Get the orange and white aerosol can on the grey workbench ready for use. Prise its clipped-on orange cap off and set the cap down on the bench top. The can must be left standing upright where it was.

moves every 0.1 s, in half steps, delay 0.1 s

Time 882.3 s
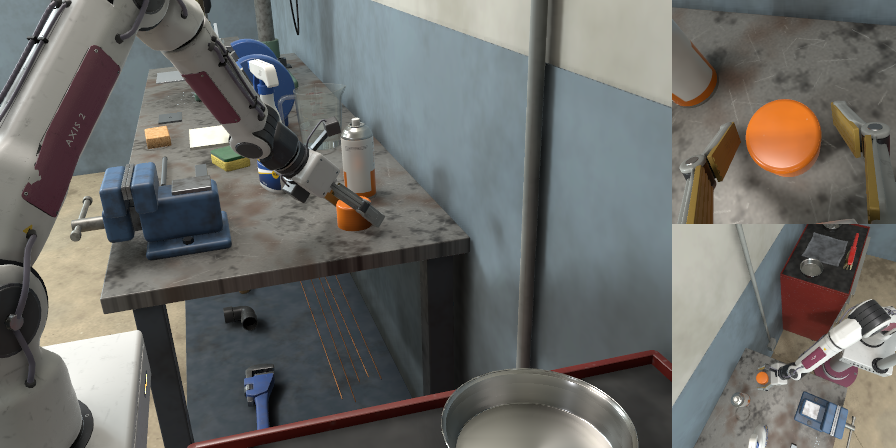C524 R501622540556572541559500420096

R497494499
R491480493
R484460487
R478438483
R472420479
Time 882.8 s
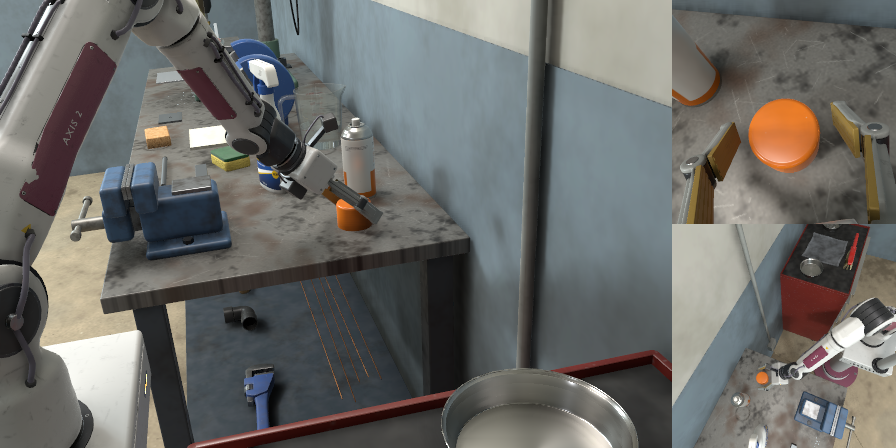C524 R499618538556572541560500420096

R467404477
R466390475
R466384475
R469382476
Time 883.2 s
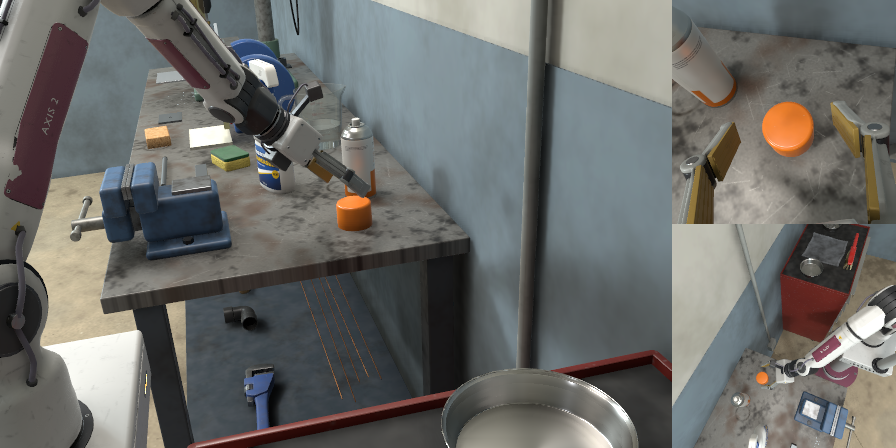C524 R493600534556571542560500420096

R469382478
R472388479
R475398482
R479414487
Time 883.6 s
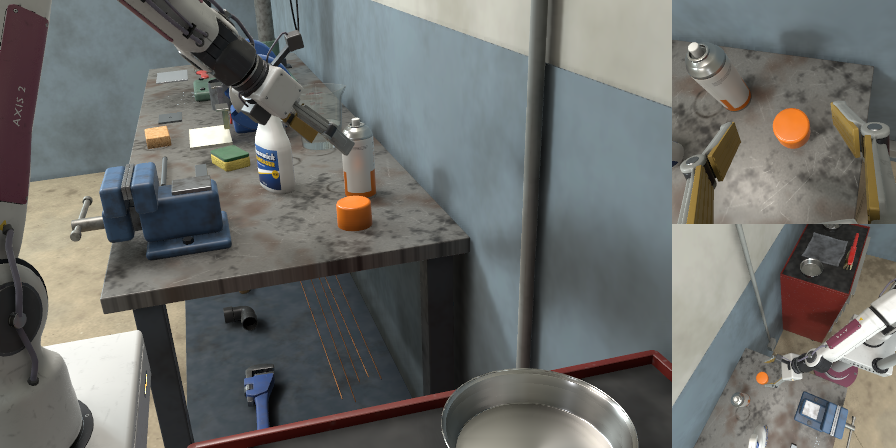C524 R488580530556571542560500420096

R485434491
R491454493
R496474495
hold
